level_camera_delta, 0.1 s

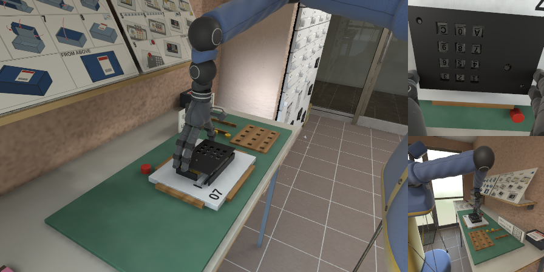R 4 448 752, -1 100 0, -49 0 -87, 152, tips 0 -102 171, 15 101 172, -15 100 172. Base. Camera 522, 3 46 89, 100 -6 0

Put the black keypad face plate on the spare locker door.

R500508501t500518508i500485507m500487506 B500500500
